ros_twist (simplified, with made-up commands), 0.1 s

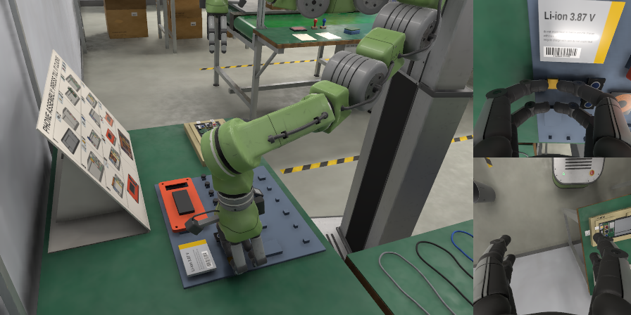R 472 -240 213, 0 0 -100, 0 100 0, 126, tips 18 -74 147, 18 74 147, -18 74 147, -18 -74 147. L 470 473 3, -12 -3 -99, 25 -97 0, 10, tips 18 13 131, 18 -13 131, -18 -10 129, -18 10 129. Camera 558 938 537, -12 -83 -54, -99 12 5

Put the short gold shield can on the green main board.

right_twist: {linear: {x: 0.000, y: 0.000, z: 0.000}, angular: {x: 0.00, y: 0.00, z: 0.00}}
right_gripper: {position: 0.126}
right_thumb: {thumb_x: 0.000, thumb_y: 0.000, thumb_z: 0.000}
right_index: {index_x: 0.000, index_y: 0.000, index_z: 0.000}
right_middle: {middle_x: 0.000, middle_y: 0.000, middle_z: 0.000}
right_ring: {ring_x: 0.000, ring_y: 0.000, ring_z: 0.000}
left_twist: {linear: {x: 0.000, y: -0.006, z: 0.017}, angular: {x: 0.00, y: 0.00, z: 0.00}}
left_gripper: {position: 0.000}
left_thumb: {thumb_x: 0.000, thumb_y: 0.000, thumb_z: 0.000}
left_index: {index_x: 0.000, index_y: 0.000, index_z: 0.000}
left_middle: {middle_x: 0.000, middle_y: 0.000, middle_z: 0.000}
left_ring: {ring_x: 0.000, ring_y: 0.000, ring_z: 0.000}
